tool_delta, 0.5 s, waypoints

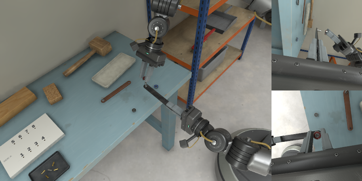R -31 600 577, -32 90 -30, -68 0 74, 21. L 60 658 468, -68 1 73, -1 -100 0, 4. Camera 751, -9 76 64, 99 11 0

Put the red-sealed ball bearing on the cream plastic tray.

R501500499500500500496 L499502500499500500496
